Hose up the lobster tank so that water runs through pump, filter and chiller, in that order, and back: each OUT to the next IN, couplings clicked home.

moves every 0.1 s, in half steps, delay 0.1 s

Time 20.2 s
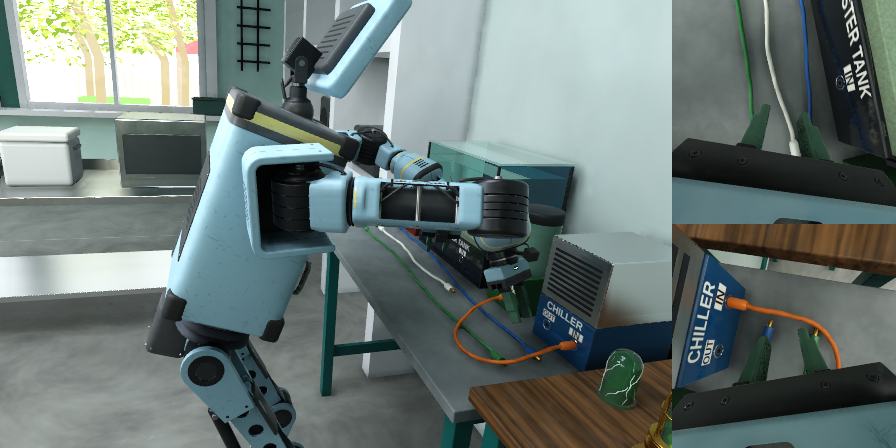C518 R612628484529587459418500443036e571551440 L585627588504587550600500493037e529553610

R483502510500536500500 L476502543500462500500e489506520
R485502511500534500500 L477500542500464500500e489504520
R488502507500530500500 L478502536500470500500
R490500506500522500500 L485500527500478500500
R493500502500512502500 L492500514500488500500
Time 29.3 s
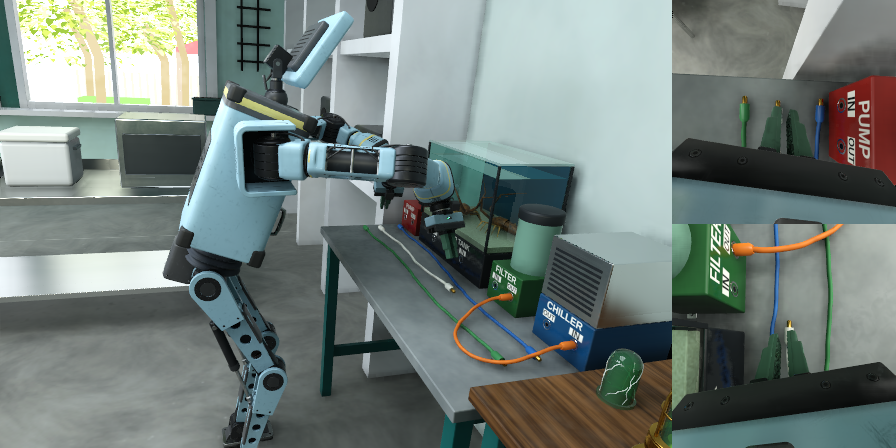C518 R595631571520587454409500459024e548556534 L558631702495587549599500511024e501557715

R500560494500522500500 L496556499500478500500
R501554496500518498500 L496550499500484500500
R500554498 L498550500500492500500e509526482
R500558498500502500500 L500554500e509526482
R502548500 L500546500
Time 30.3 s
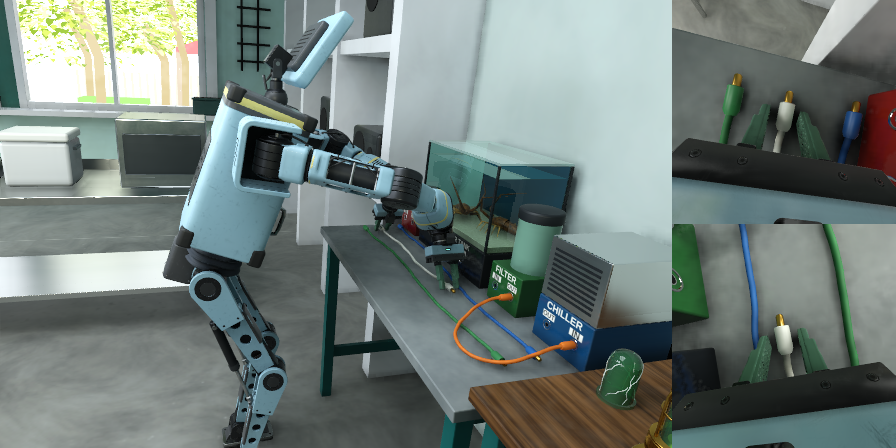C518 R595653569513586452403500474036e547569541 L557651702487587548597500526036e504569708

hold
hold
R504506499
hold
hold
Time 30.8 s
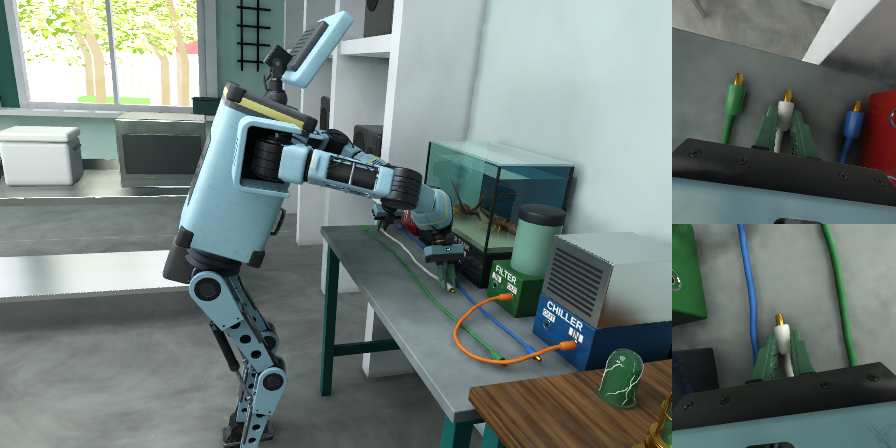C518 R595653569513586451403500474017e547569542 L557651702487587548597500526018e504569708

R502482500 L503482503
R501458502 L503458503
R501432502 L502434500
R495424503500496500500 L498428500500504500500e494454517
R497426503500488500500 L500430500500512500500e493452519
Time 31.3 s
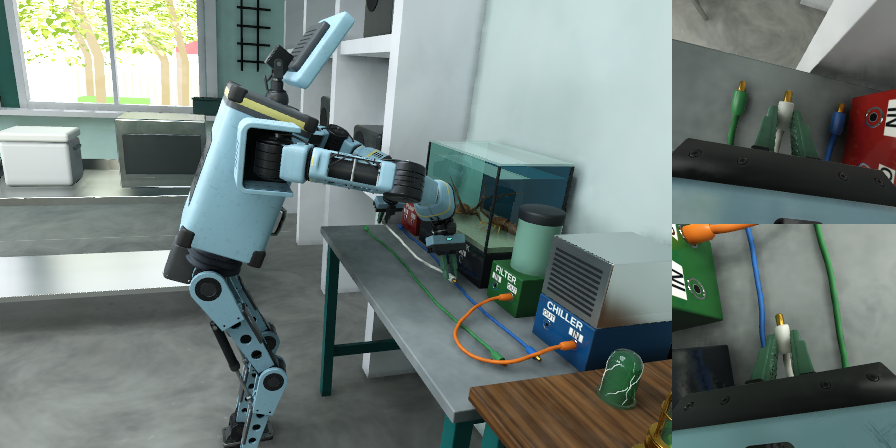C518 R595642570514587452404501473017e548564539 L558641702488587548597500525018e503564711

R499436504500478502500 L502438500500522502500
R499440504500470502500 L504442501501530502500
R500434506500466500500 L506438501500534500500
R499442512500464500500 L504446501500536500500
R497450520498462500500 L506454501500538500500
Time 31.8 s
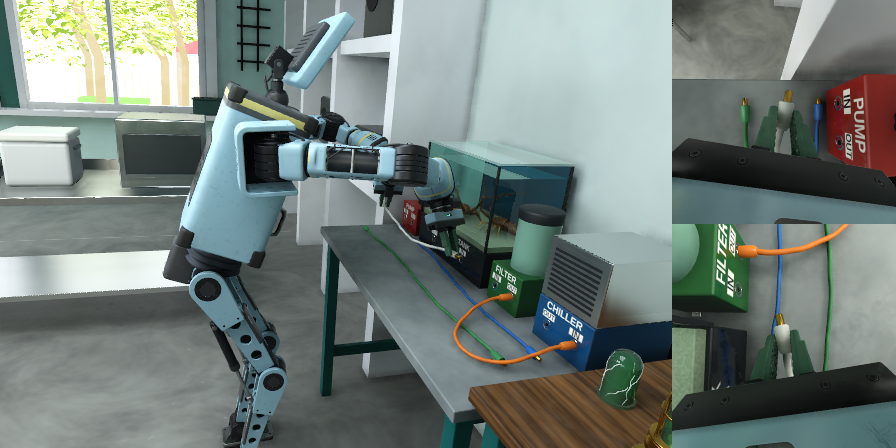C518 R595624572525587457413500450017e548552531 L558624702500587550600500500018e500552717

R495462530498462500500 L505464503500538502500e478470521
R492474541500462500500 L505474503500538502500e479474519
R491484553500464500500 L503486503500536500500
R488492565500464500500 L503494505500536500500
R483498576500462500500 L502498507500538500500
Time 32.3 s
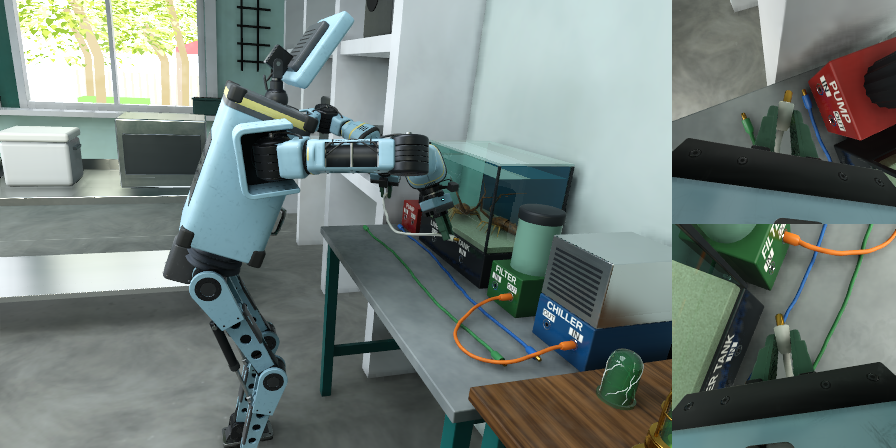C518 R593616584540586469439500421017e547545531 L560616703519587546592500461018e492545725

R480500586500462500500e503492544 L503500505500538500500
R479500592500464500500 L501500504500536500500
R477500597500464500500 L500500506498538500500
R474502603500462500500 L500502506498538500500
R475500605502462500500 L502500507500538500500e472494520
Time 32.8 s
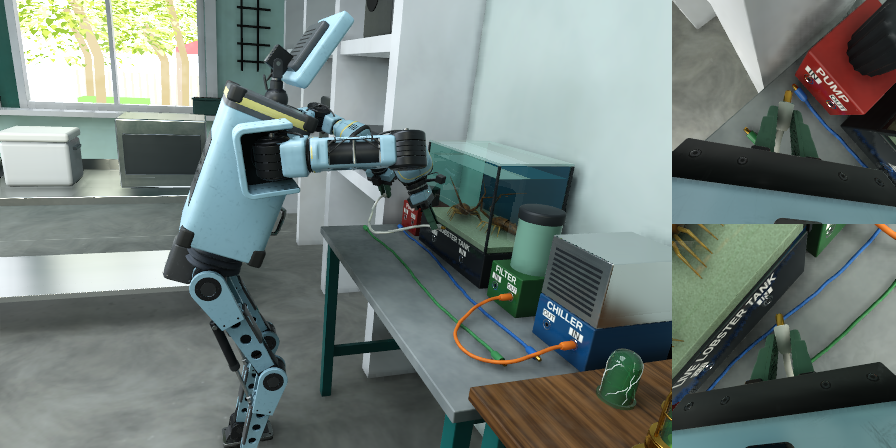C518 R587616607547586483467500406017e548545542 L560616705533587537575500434018e486545730

R478500604500462500500 L502500507500538500500
R479502600500462500500 L505502505500536502500
R482508595500464500500 L509508506500536500500
R486518587502464500500 L511518507500536500500
R492534572502464500500 L511534507500534500500
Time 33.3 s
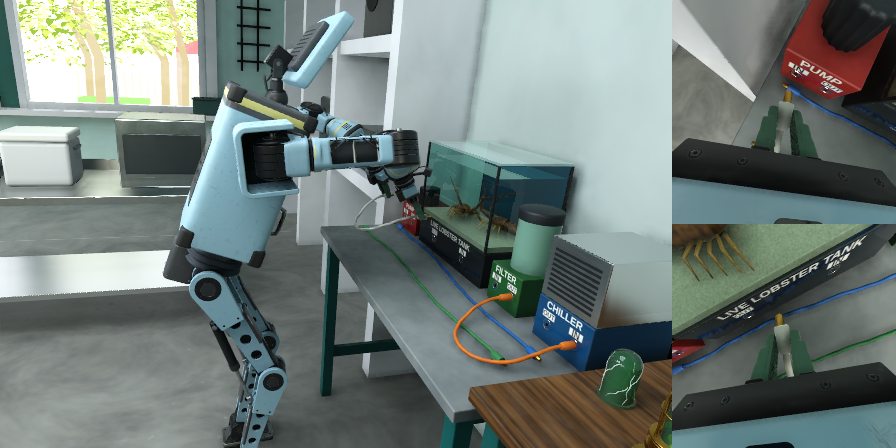C518 R582618635550587501502499400017e547547559 L561617706544586524547500412018e478545735

R497546559500468498500 L514544503500532500500
R501556544500476498500 L514550503500524500500
R505558530502484500500 L513554505500516500500e512518495
R510564517 L516560504
R515568508500498500500 L517562504500502500500
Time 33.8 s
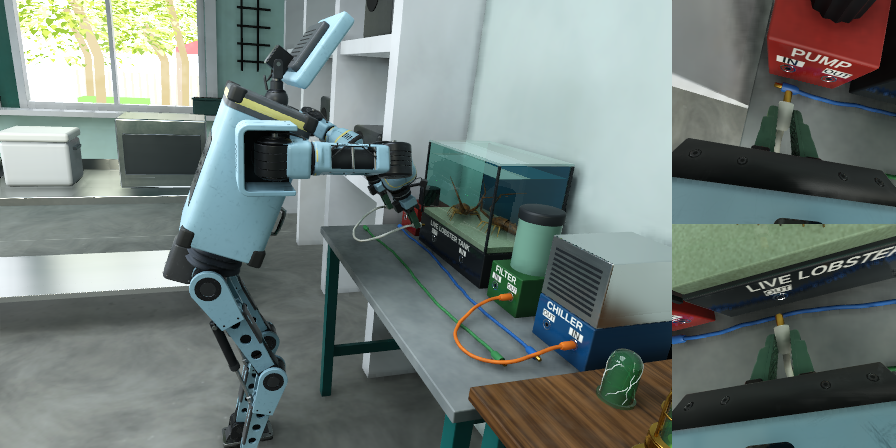C518 R582633648548587513525500403017e544559569 L566632708548587513526500403018e479552736

R515558506 L519554505
R514540503 L517538504
R508520500 L510518502
R502506500
hold
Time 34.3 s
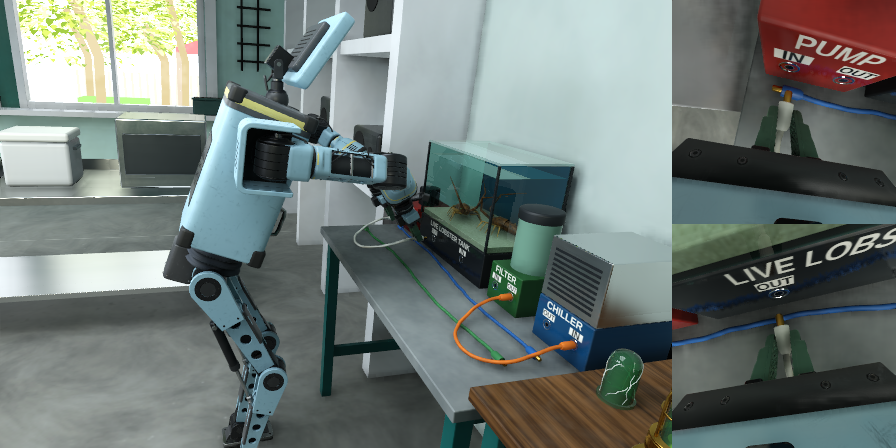C518 R585643649548587513526500403017e542565572 L569641709548587513526500403018e482557733

hold
R513500497 L512498509
R526500496 L523494516
R527500501 L524496512
R522500503 L521498507
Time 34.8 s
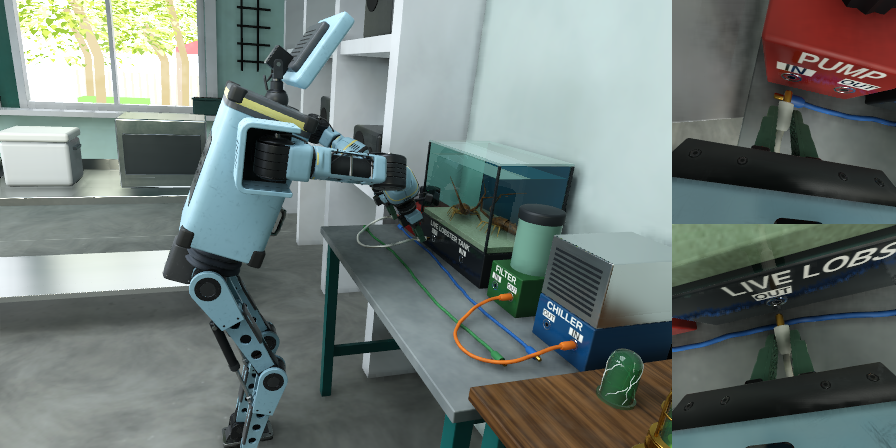C518 R589643649548587513525500403017e542566573 L573640711548587513526500403018e484557732

R517500504 L517502506e513498489
R514502503 L514504503
R512504503 L512504503
R512506503 L511506505
R516500504 L514500503
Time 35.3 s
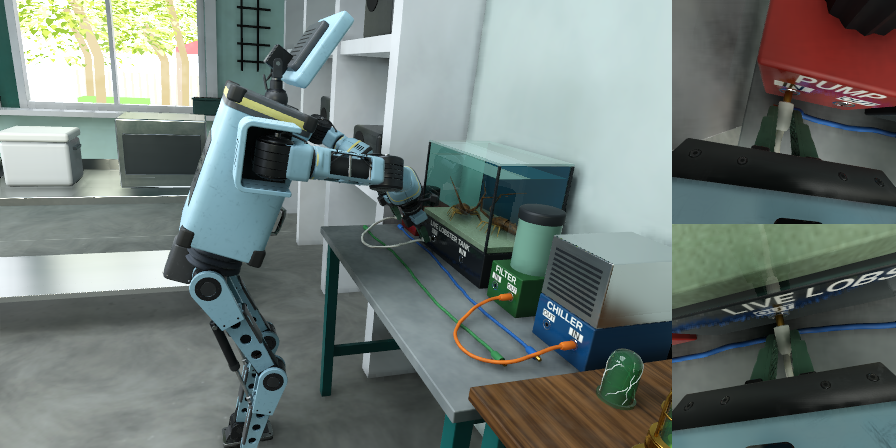C518 R592643649548587512525500403017e541567575 L576641712548587513526500403018e486557730

R519500505 L516500504
R516500504 L513500505
hold
hold
hold
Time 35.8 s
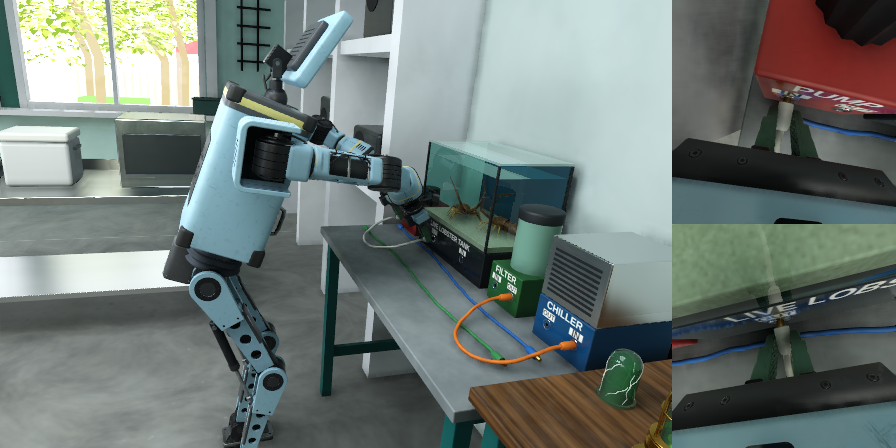C518 R594643650548587512525500403017e540568577 L578641712548587513526500403018e488558729

R517498504 L513500505
R523498506 L521500507
R529498507 L527500509
R533498508 L531500510
R533498508 L531500510
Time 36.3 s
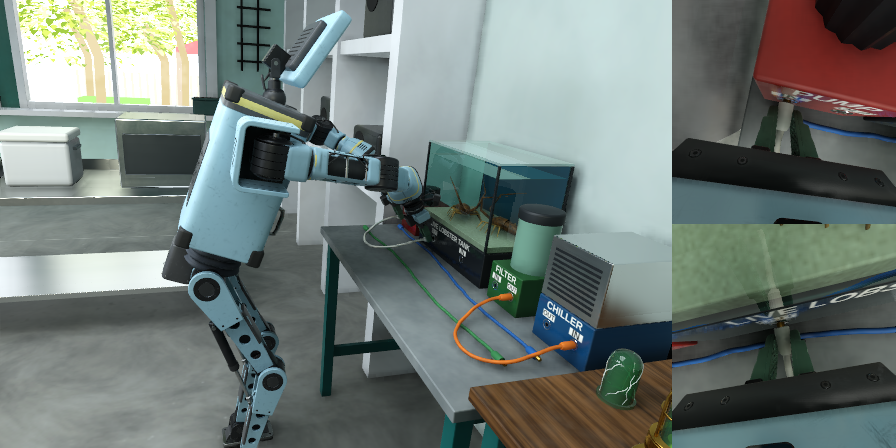C518 R595643650546588512525500403017e539569579 L580641713547587513526500403018e489559727

hold
hold
R510500502 L509500504
R500500500 L500500502
R496500499 L496500499
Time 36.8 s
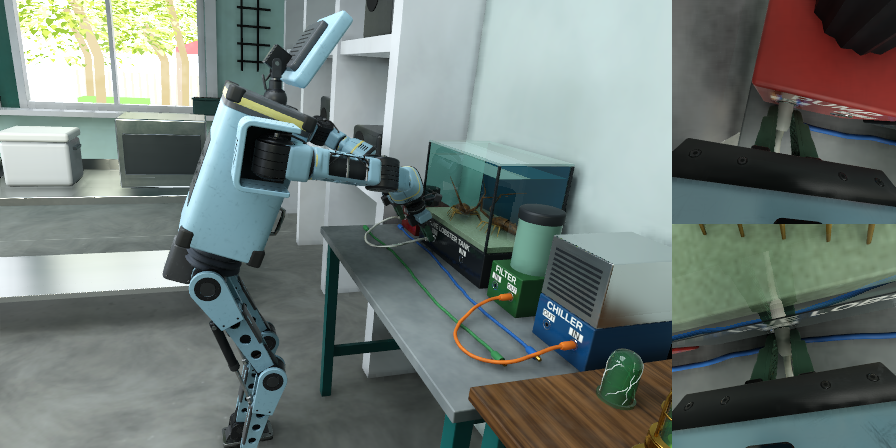C518 R596643650547587512525500403017e539569579 L580641713548587513526500403018e489559728

R494500499 L494500499
hold
hold
R494500499500500500519 L494500499500500500519
hold
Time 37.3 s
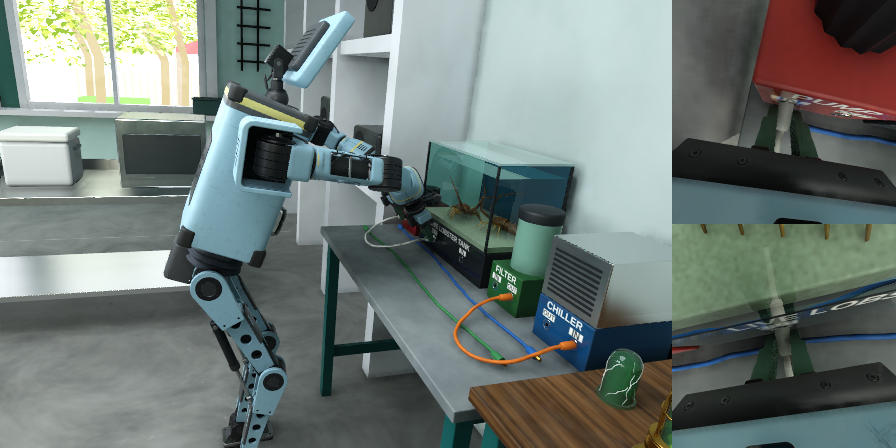C518 R595643650549586513526500403024e540568577 L580641713549586513526500403021e488559729

hold
hold
hold
hold
R500496500 L500496500
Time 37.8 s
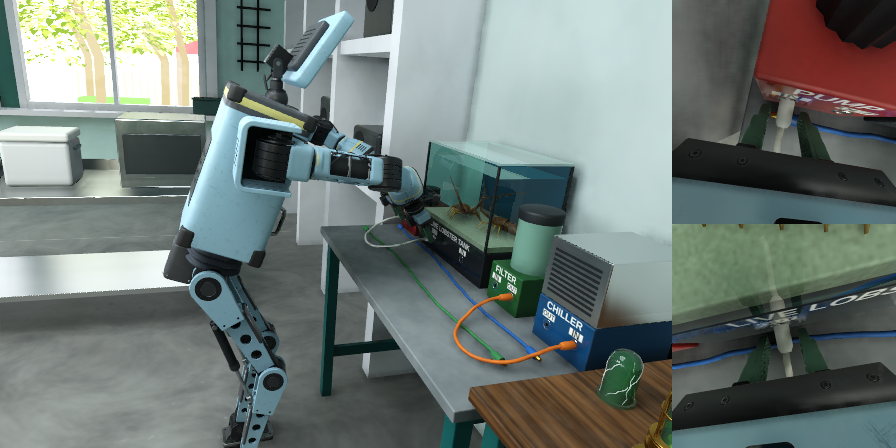C518 R595643650549586513526500403036e540568577 L579641713549586513526500403037e487558729

R496478499 L496478499e497482505
R491458494 L492458498e489470510
R488450481 L482446499e479468517
R488450464 L471446499e470468521
R486462443 L459460500
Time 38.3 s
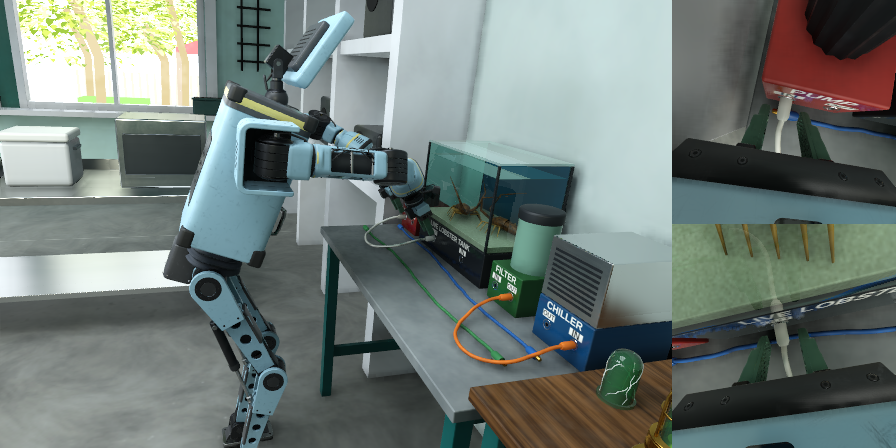C518 R593633646549586513526500403036e544560569 L575631712549586513526500403037e483552733

R486468426 L456468503
R484486416500502502500 L460486504500494502500
R489492415500506502500 L472492505500486500500
R495496422500514502500 L476498506500476500500
R497500429500524500500 L476500506500470500500
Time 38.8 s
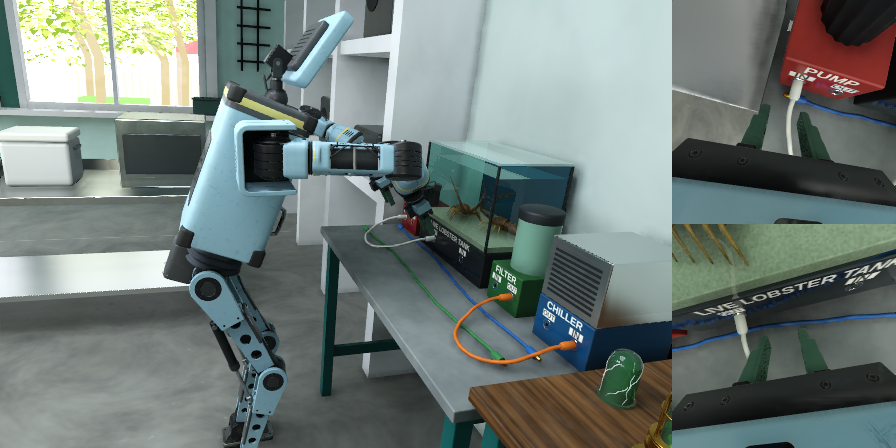C518 R589628627549587512522500403036e548553551 L566626713548586517533500405037e476549737

R498500425498532500500e502486459 L475500508500468500500
R498500417498534500500e501486457 L475498510500466500500e502494499
R500500411500536500500 L473498510500464500500
R500500409500536500500 L475498508500464500500
R500502409500536502500 L473502510500466500500
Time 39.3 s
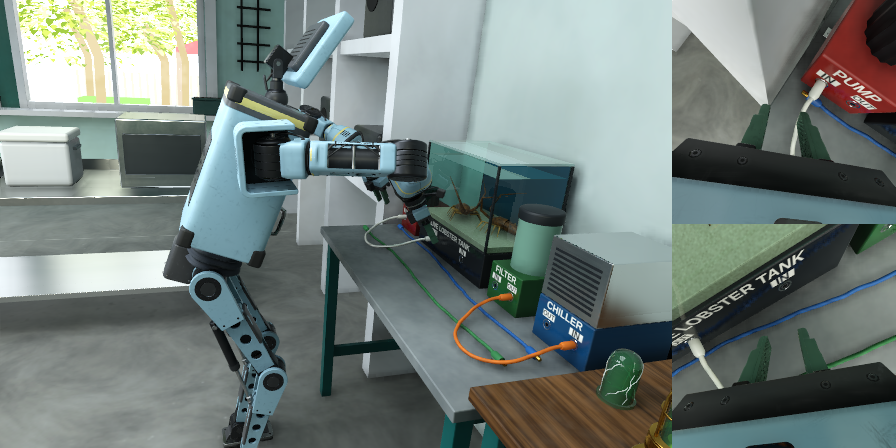C518 R589628605551586496492500400036e548551538 L559625716540586530561500421037e476549737

R502500412500536502500 L472500512500466500500
R501500414500536502500 L472500512500464500500
R501502414500536500500 L473502510500464500500e507496496
R502502412500536500500 L473502510500466500500
R502502412500536500500 L473500510500466500500
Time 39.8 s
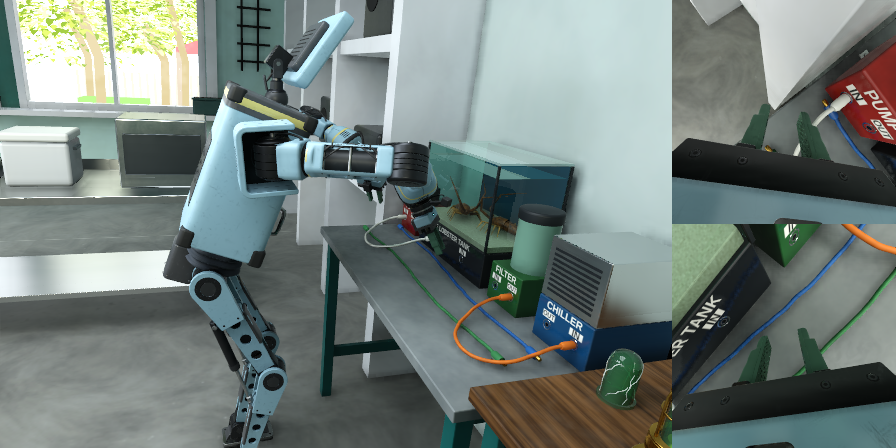C518 R589628578545587478456500410036e546550521 L550626719527587542585499448037e477549737

R502500412500536500500e487496455 L471500509500464502500
R502502412500536502500e486494459 L473500510501464502500
R502502412500536502500 L472502512502466500500
R504500412498536500500 L473502510500466500500
R501502414500536500500 L471502509500466500500
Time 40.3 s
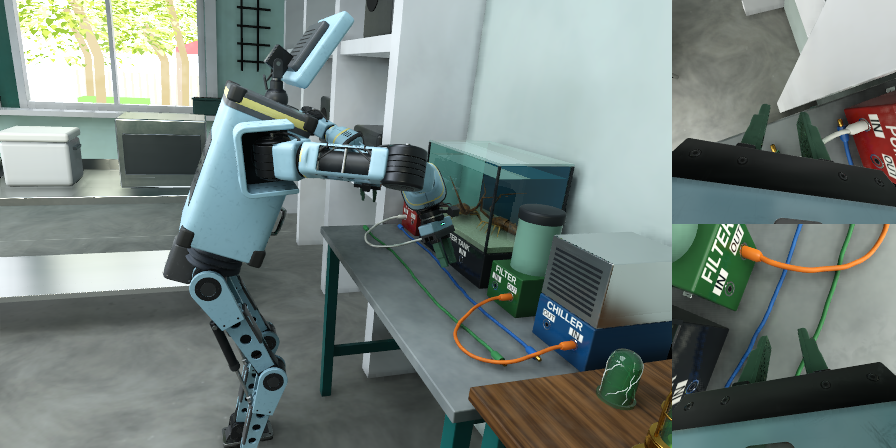C518 R590628553535587464428500430036e541550508 L543626722510587549598500479037e478551736

R501500414500536500500 L473500510500464500500
R501502416500536500500 L473502510500466500500
R502502418500536500500 L473502510500468500500e500498500
R501500430500530500500 L477502509500472500500
R501500447500522500500 L484500506500478500500
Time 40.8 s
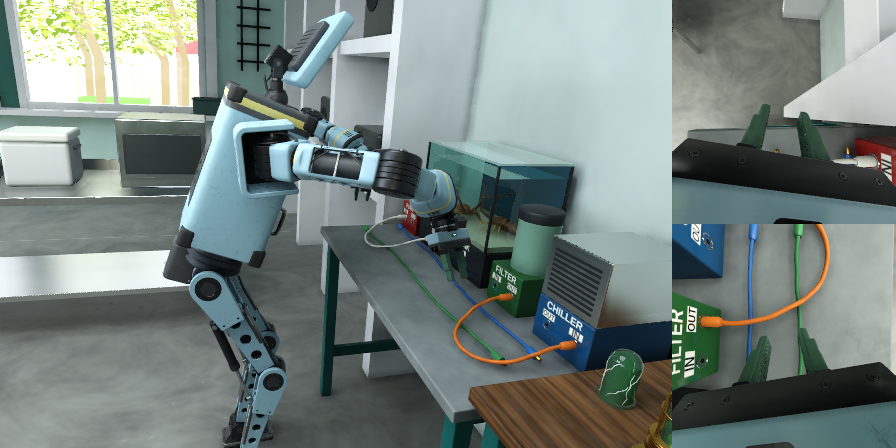C518 R590629531522587455410500457036e536551498 L535626724495587550600500510037e478551736

R501500471 L489500503500488500500
R500500492498504500500 L496500501
hold
hold
hold
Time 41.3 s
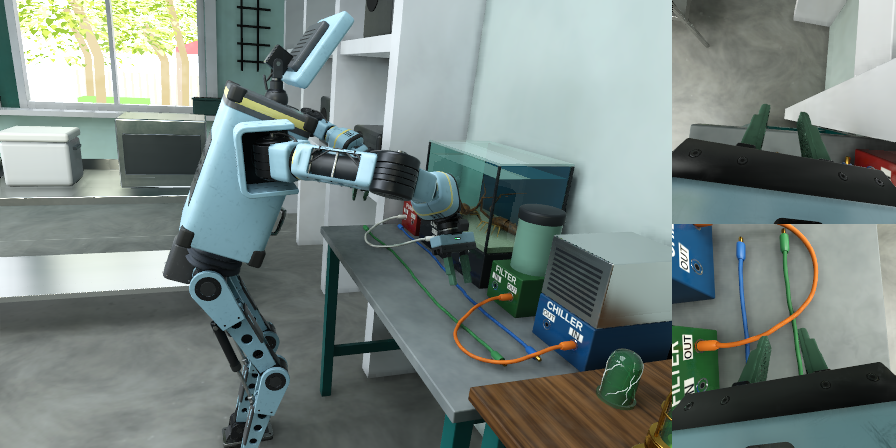C518 R590629528519586453407500462036e535552497 L534626725493587549599500515037e477551736

B500496500
B500490500
B501484500
B501477500
B501472500
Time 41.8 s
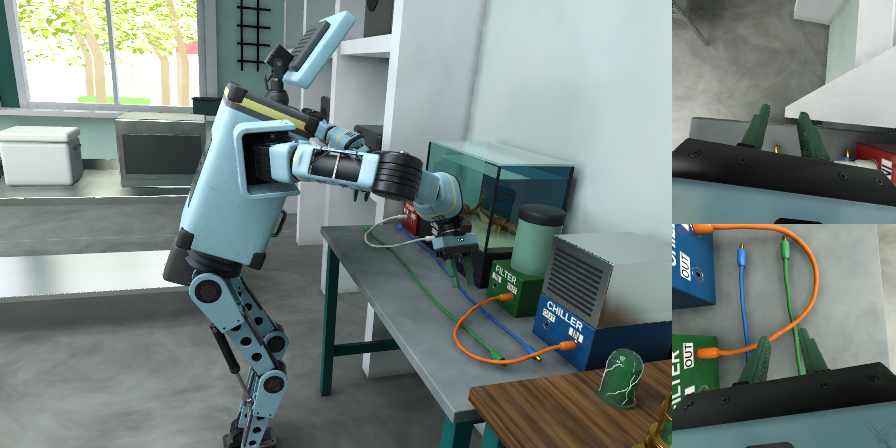C518 R592629522519586453407500462036e537552491 L536627719493587549599500515037e479551730

B501469500
B501467500
B501467500
B501468500
B501470500
